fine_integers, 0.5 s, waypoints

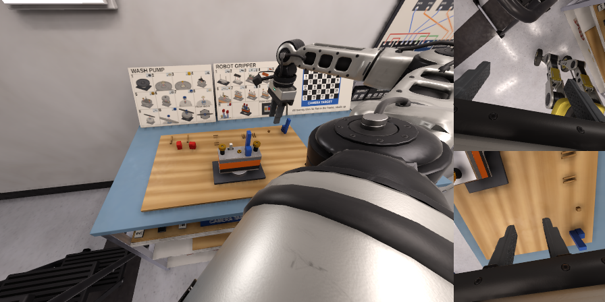R 269 -566 191, 0 1 -100, 74 -68 -1, 39. L 288 365 388, 0 0 -100, 0 -100 0, 110. Base. Head -51 45. Camera 92 -63 504, 45 -55 -70, -77 -63 0
26877,-56574,19090,-28701,-12602,26,3895,28807,36481,38774,31406,18,16,11000,0,0,0,-8848,7810

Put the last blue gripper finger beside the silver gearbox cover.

25616,-74453,12944,-28713,-12751,-27,3895,28805,36472,38770,31411,18,11,11000,-1,1,0,-8843,7808
